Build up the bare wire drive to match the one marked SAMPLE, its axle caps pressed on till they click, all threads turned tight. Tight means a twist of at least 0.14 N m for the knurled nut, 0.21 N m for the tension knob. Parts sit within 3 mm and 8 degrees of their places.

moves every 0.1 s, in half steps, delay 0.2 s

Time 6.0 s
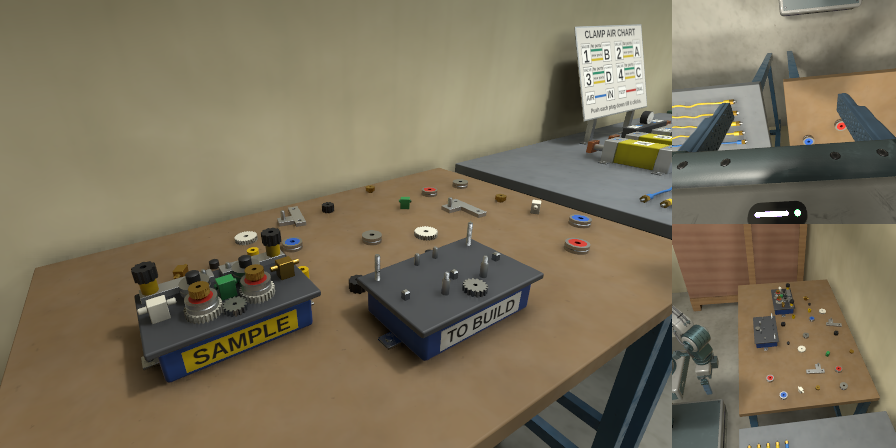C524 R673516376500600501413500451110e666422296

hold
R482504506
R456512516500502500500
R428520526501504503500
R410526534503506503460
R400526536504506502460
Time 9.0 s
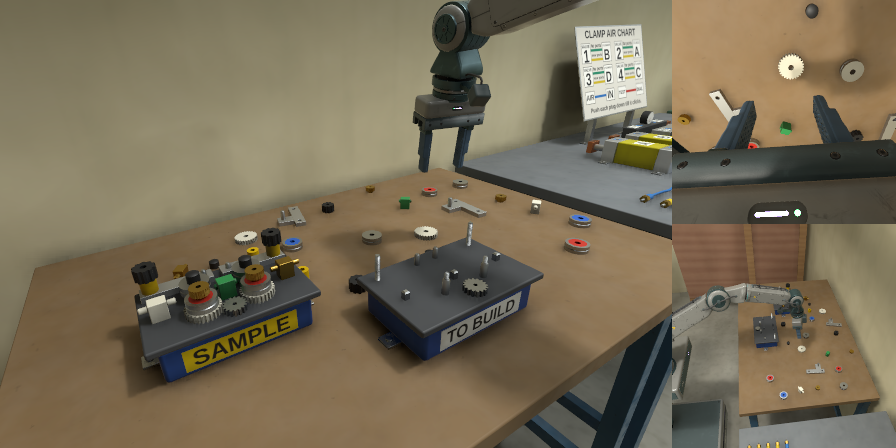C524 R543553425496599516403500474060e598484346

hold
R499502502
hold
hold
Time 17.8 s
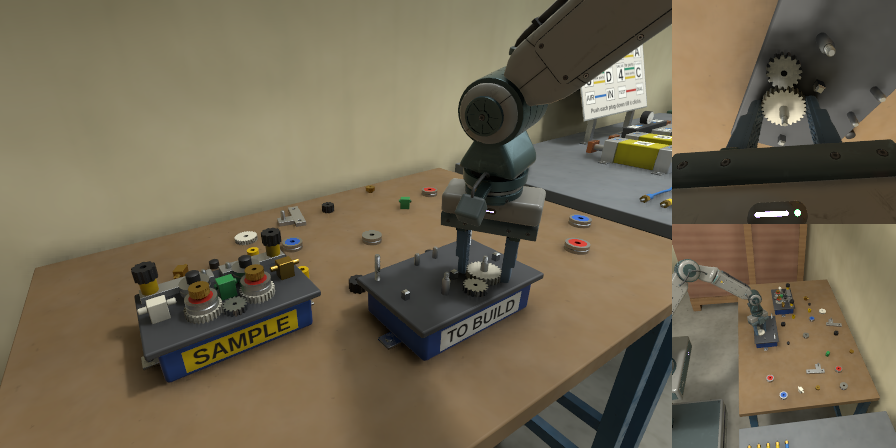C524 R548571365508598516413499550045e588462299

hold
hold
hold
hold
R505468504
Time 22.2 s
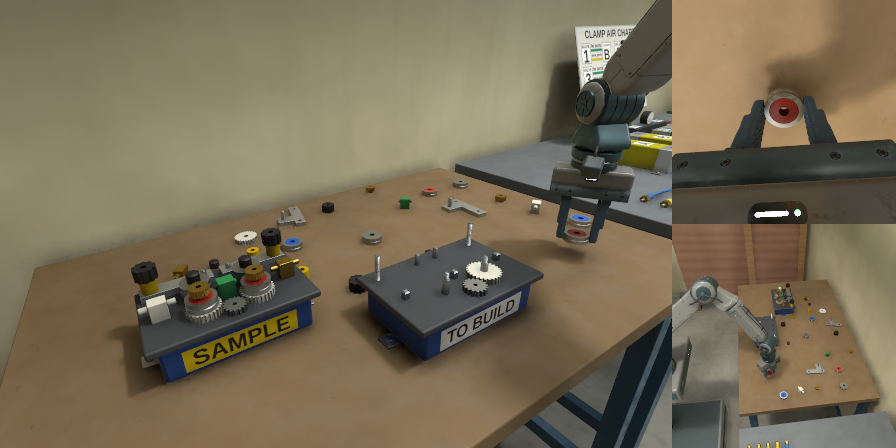C524 R601578402500600501413500549039e610458336

R412460437
R412460437
R412460435
R412462435
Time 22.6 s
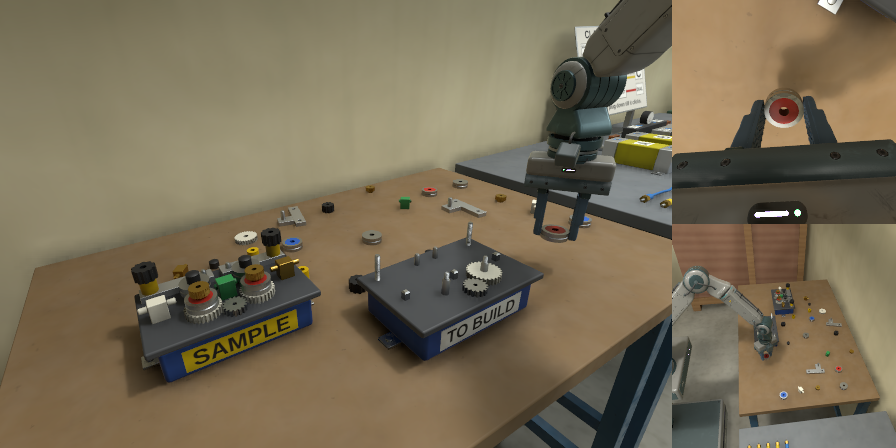C524 R582570389500600501413500550039e604454324

R410462436
R410464436
R412470435e474504448
R419480440
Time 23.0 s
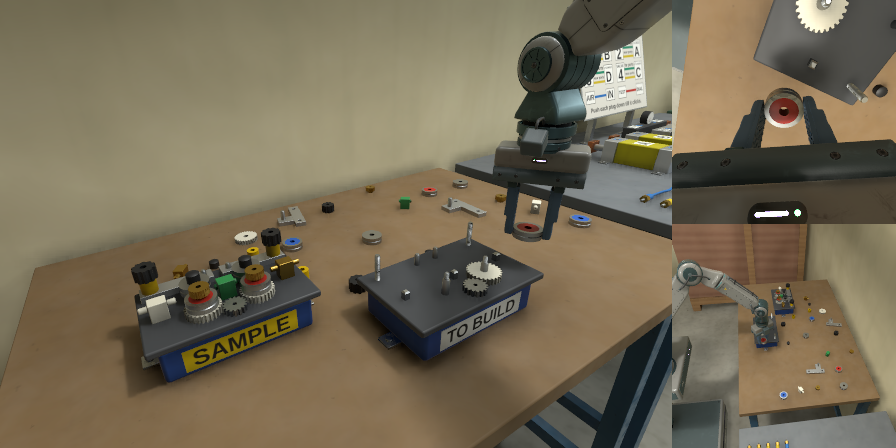C524 R564562376500600501413500550039e600452313

R442500458
R468516478
R490516493
R496506498
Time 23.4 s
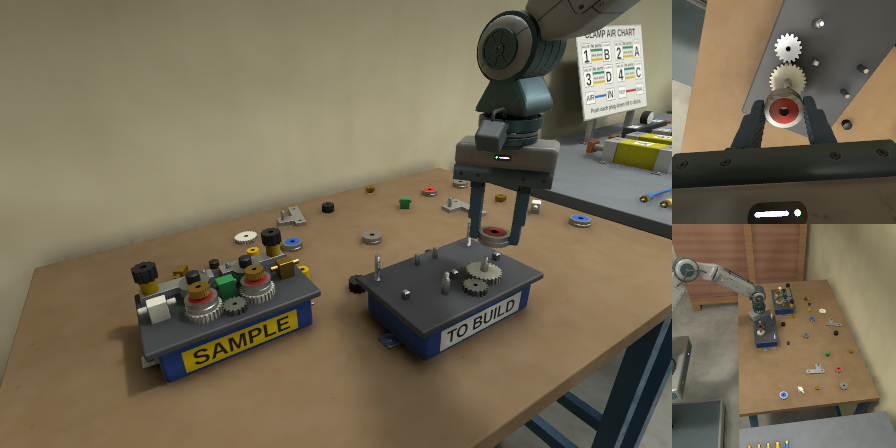C524 R549560366500600501413500549039e595455306

hold
hold
R502508501
R502518501502502501500
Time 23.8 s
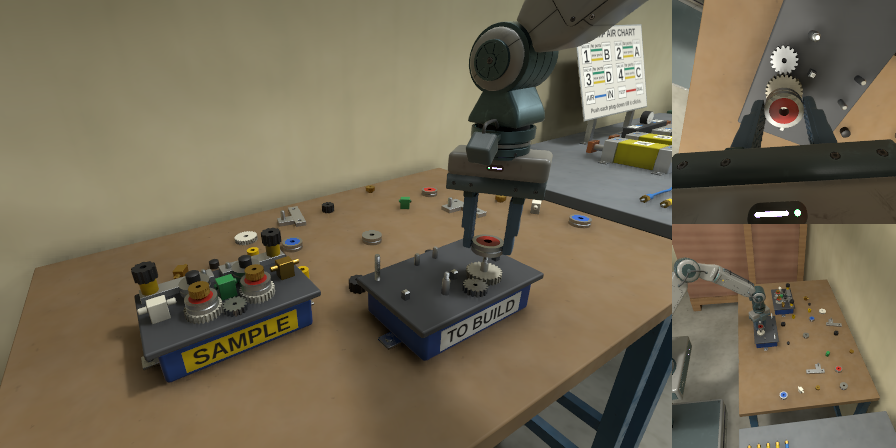C524 R548561365500600500413500549039e595455307

R502526501
R500526500500500500500
R500526500
R500524500
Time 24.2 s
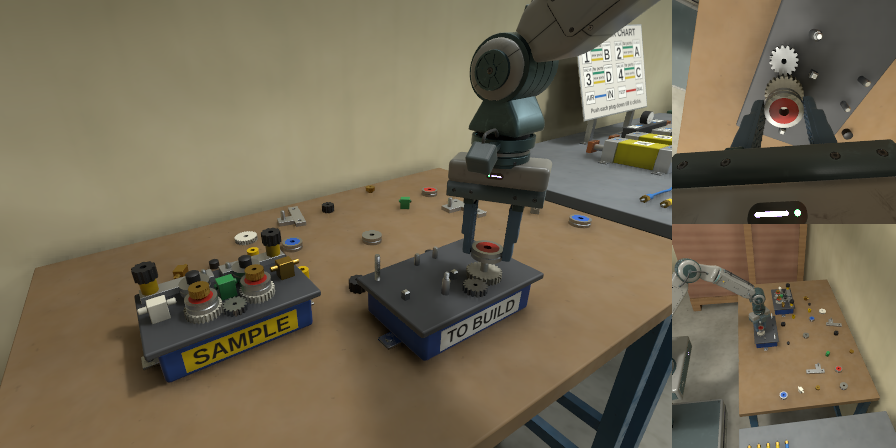C524 R548565365500600501414499550039e593457307

R502516501
hold
hold
R502502501500500500510
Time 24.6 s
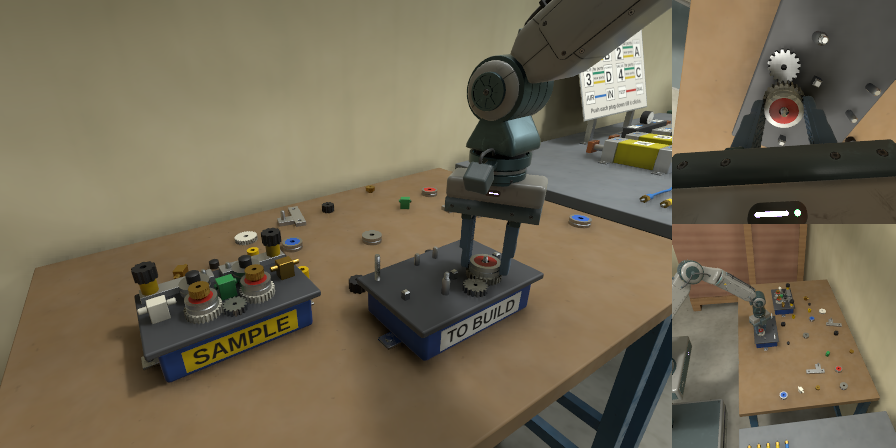C524 R548569365500600501413499550039e592459308

R502502501500500500506
hold
hold
hold
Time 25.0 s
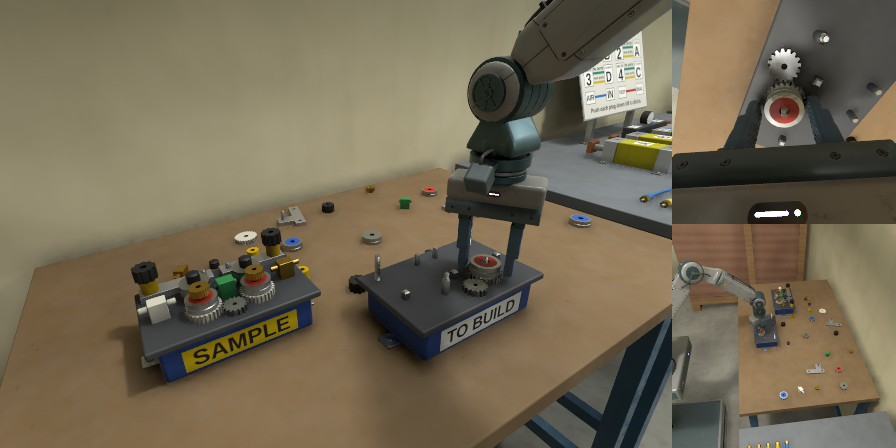C524 R548569365500600501413499550045e592459308

hold
R503474508502496501500
R510450522503492499500
R524446551505482498500
R537462581506472496493
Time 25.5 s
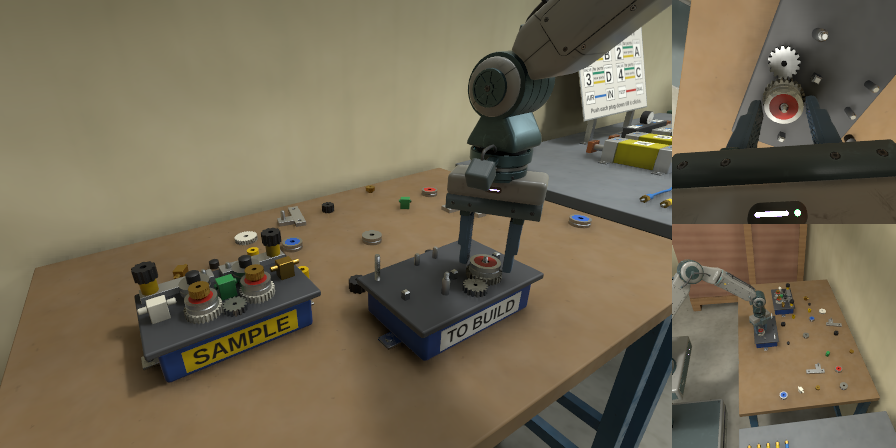C524 R549565367500600502412499547045e594457308

R544478601506466496500
R545486604507464499500
R547500600507464499500
R545512599509464499500
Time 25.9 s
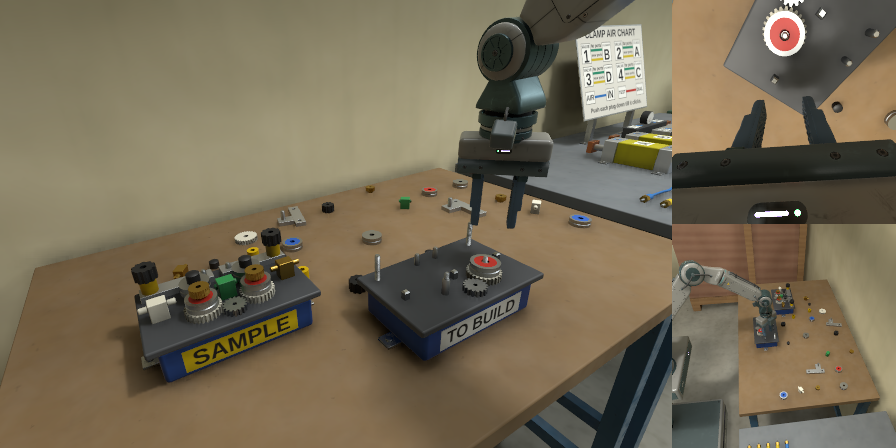C524 R558559385501600506404500527038e599456318

R547520600510464498500
R543522599509464499500
R545524599509464499500
R545524599508464501500
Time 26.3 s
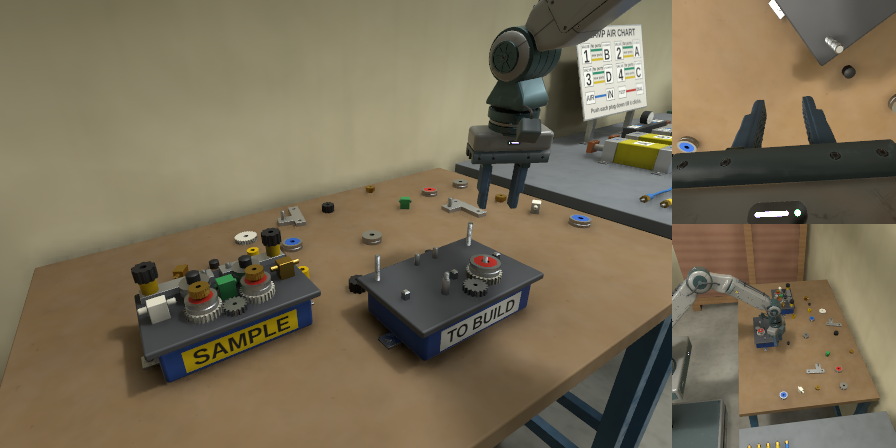C524 R567562405500599512400500502038e603460330

R544524601508464501500
R545524599508464501500
R543526599509464504500e535540567
R543524599509464504500e541542567
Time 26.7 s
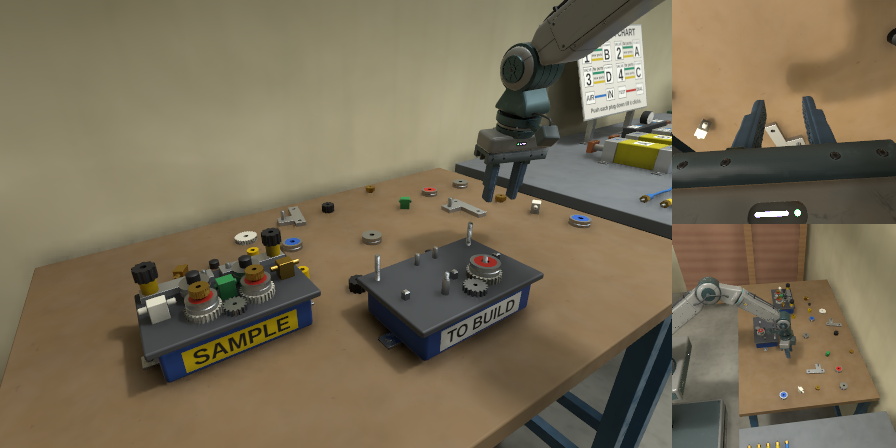C524 R577567425497598517403501476038e609466345

R543524599507466503500e547548568
R545524599507466503500e553554570
R545526599507464505500e556564567
R543524599508464506500
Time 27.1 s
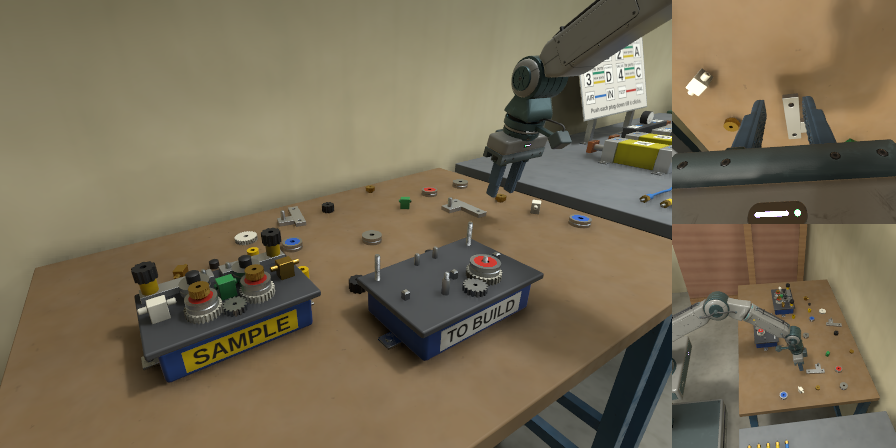C524 R586572445490597520412501453038e618476359

R542526596508466506500
R539526588507468505500
R527528559505478504500
R515526532503488503500
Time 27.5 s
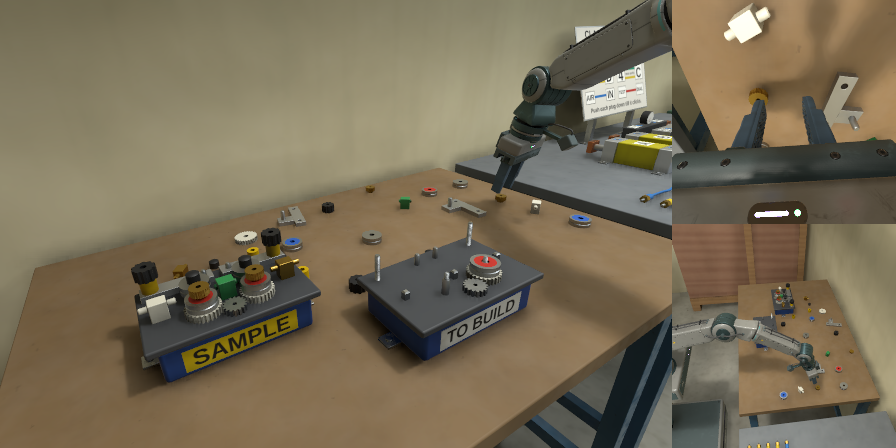C524 R595578464482596521426501433038e630494372

R502516510
hold
hold
hold
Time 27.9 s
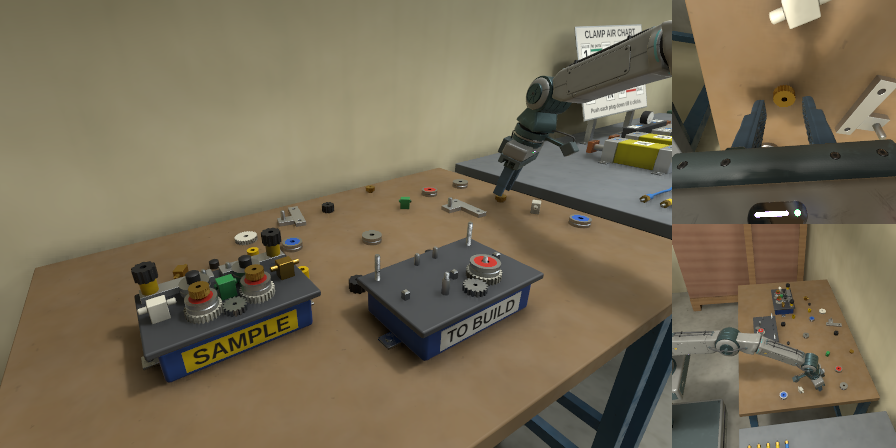C524 R597581469480596521430501429038e633502375

hold
hold
R500514500
R500526500
R500528500
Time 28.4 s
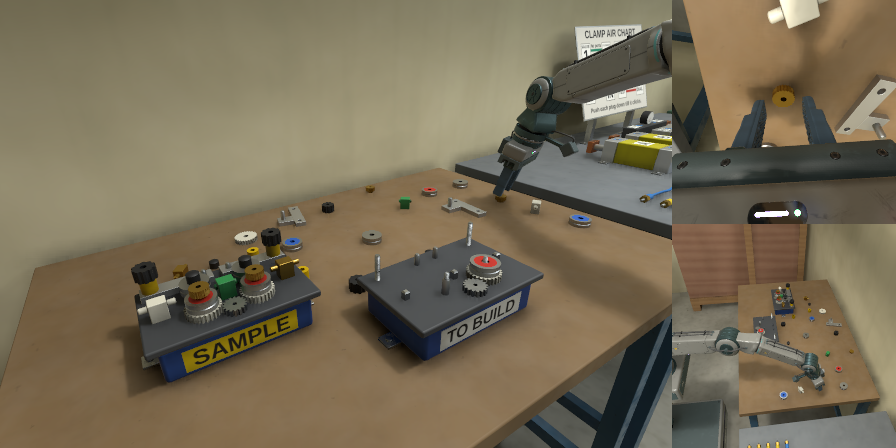C524 R596582469479595522429501429038e633502375

R500514500
hold
hold
hold
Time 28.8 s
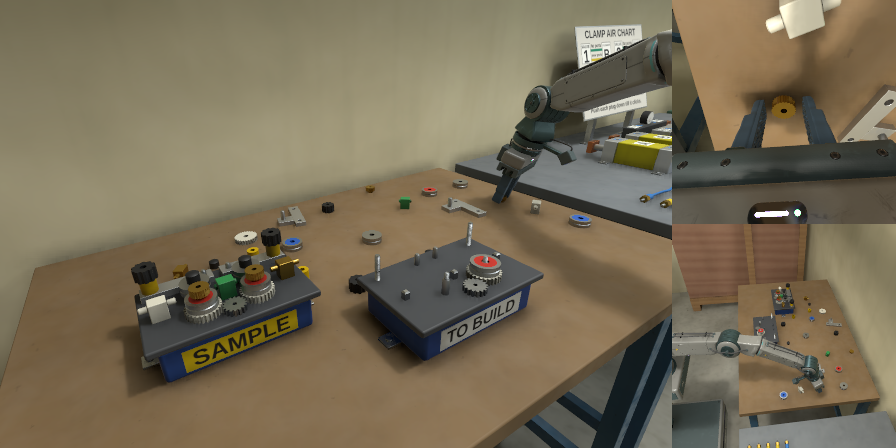C524 R596586469479595522429501429038e633504375

R500500500500500500462
hold
hold
hold
hold
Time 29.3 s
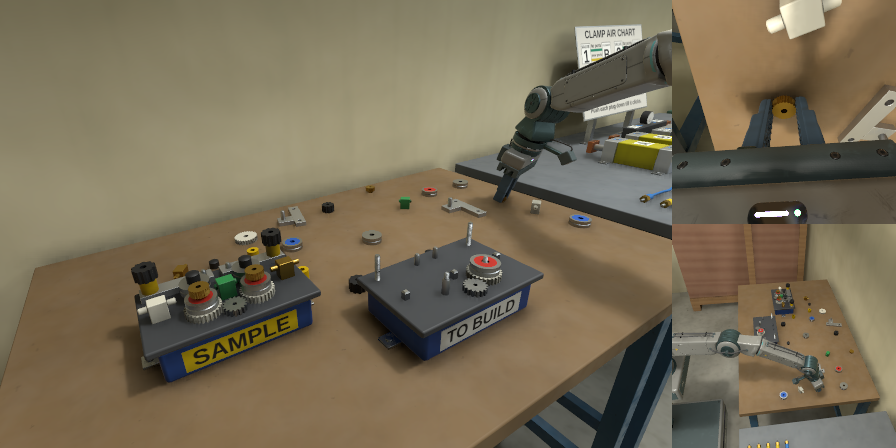C524 R596586469480595522429501429024e633504375

hold
R496476490500492500500
R489454476500480500500
R474444443500456500500
R462458410498430499500
R453466391498416499500
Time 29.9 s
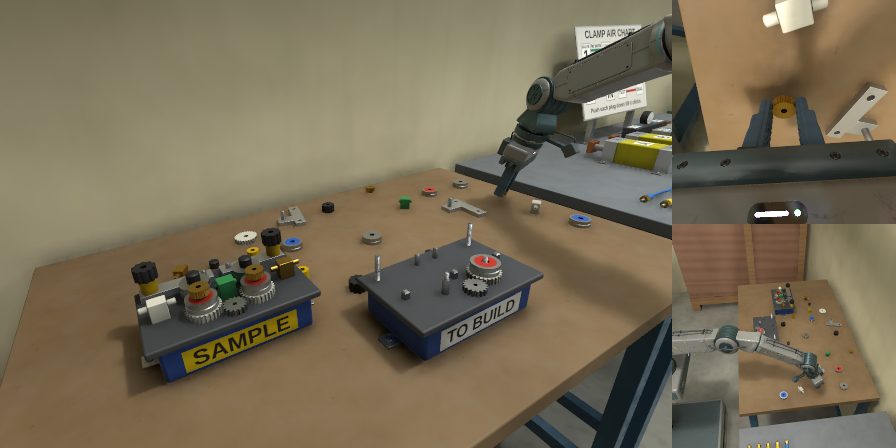C524 R594579463477595519441501420024e633494373

R450468388498412499500
R448468387500410500500
R450468388500410500500
R452468387498410499500
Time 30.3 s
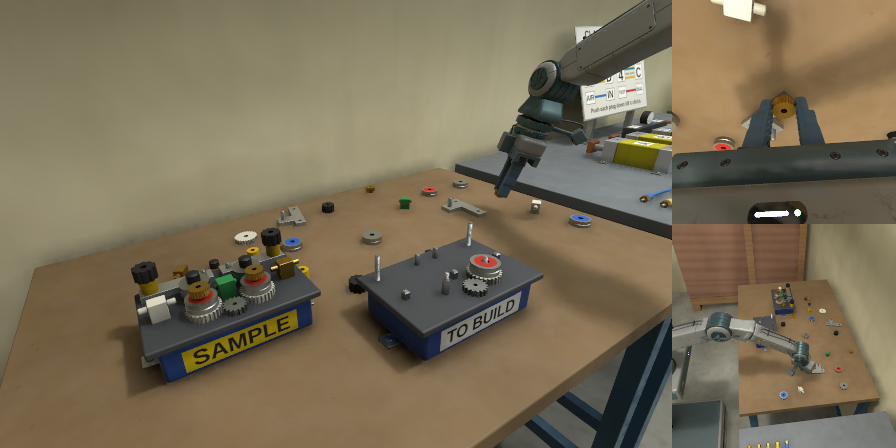C524 R584572441471596502497501400024e635479368

R452470387498412499500
R450470388498412499500
R450470388498412499500
R450468388498410499500
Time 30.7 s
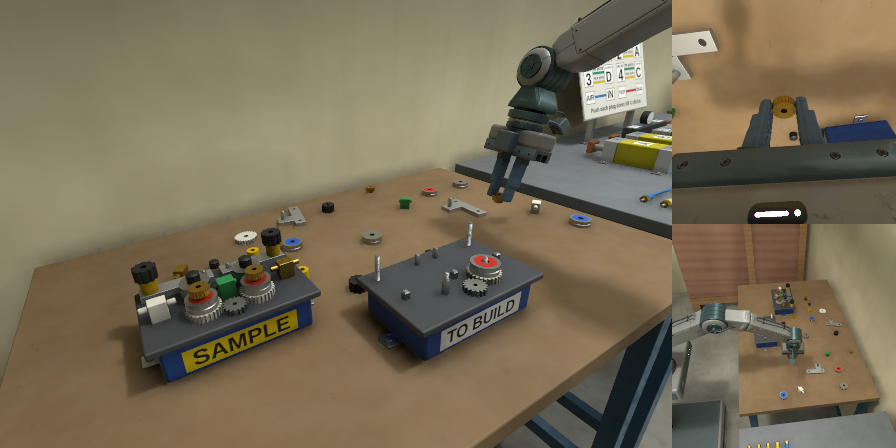C524 R573566419476596485556501417024e633471363

R452470388498412499500
R452470388500412500500
R452472388500412500500e458482465
R450482388498412499500e452490465
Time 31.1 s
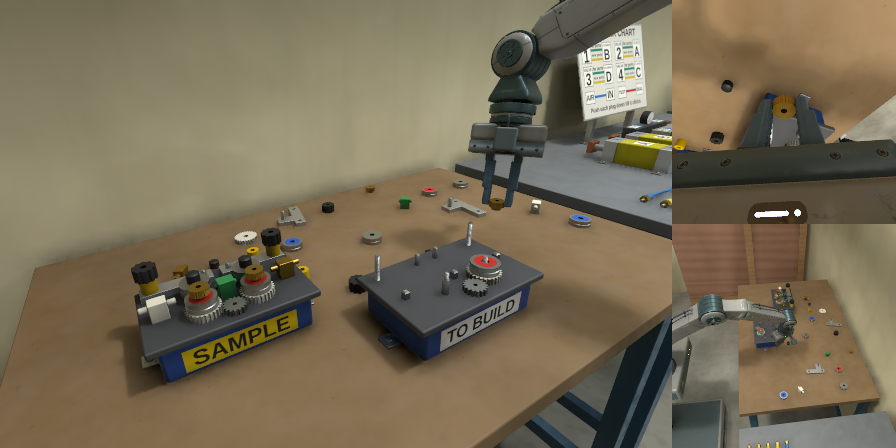C524 R563560396490596474594500466024e628466358

R449490389498412499500
R453500395500416500500
R459504407500426500500
R473512434500448500500
